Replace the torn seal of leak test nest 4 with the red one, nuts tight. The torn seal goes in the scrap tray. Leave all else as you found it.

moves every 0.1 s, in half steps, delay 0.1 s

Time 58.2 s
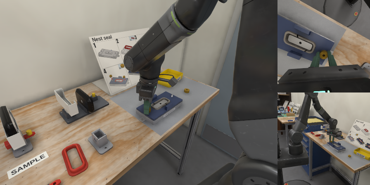C532 R511604378500600500480500402025e539475325

R502484498500402500500
R502480498500420500500
R502480498500452500500
hold
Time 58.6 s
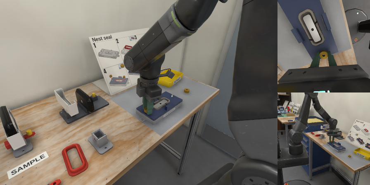C532 R511604378500600500549500413025e540475324

hold
hold
R502480500500494500500
R502480500500458500500
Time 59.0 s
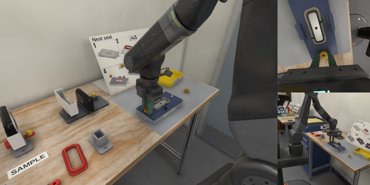C532 R511604378500600500556500417025e540474324

R502480500500418500500
R502482500500396500500
R502482500500386500500
R502484500500384500500
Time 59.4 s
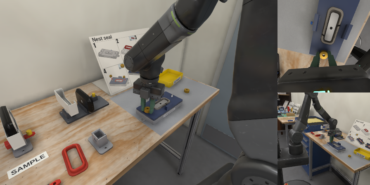C532 R511604378500600500594500466025e540474324

R500484500500382500500
R500484500500382500500
R500486500500382500500
R500486500500382500500
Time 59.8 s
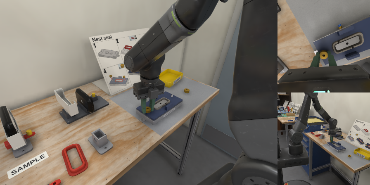C532 R511604378500600500586500552025e540474324

R500486500500382500500
R500486500500384500500
R500484500500384500500
R500482500500388500500
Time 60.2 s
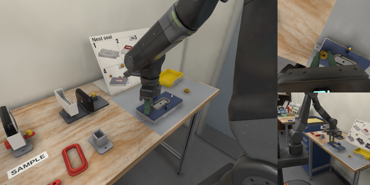C532 R511604378500600500514500599025e540474324

R500480498500402500500
R500480498500442500500
R500480498500480500500
hold
